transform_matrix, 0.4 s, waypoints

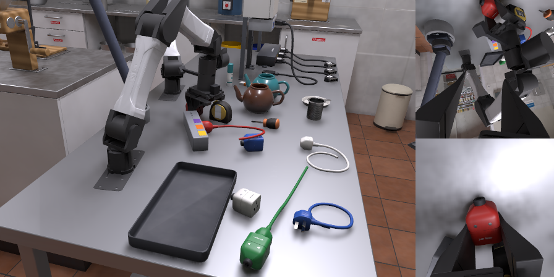R 184 93 19, -5 4 -100, 56 83 0, 41. L 115 173 245, 19 -74 -64, 94 -6 34, 62. Camera 370 -1062 488, -10 89 -45, 99 13 3
right matrix: -0.830 0.556 -0.050 0.184 0.555 0.831 0.036 0.093 0.062 0.002 -0.998 0.019; gripper: 0.041
left matrix: 0.292 0.938 0.186 0.115 0.665 -0.060 -0.745 0.173 -0.688 0.341 -0.641 0.245; gripper: 0.062

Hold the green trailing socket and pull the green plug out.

right matrix: -0.843 0.535 -0.050 0.183 0.535 0.845 0.022 0.091 0.055 -0.008 -0.998 0.027; gripper: 0.031
left matrix: 0.291 0.938 0.185 0.115 0.666 -0.060 -0.744 0.173 -0.687 0.340 -0.642 0.245
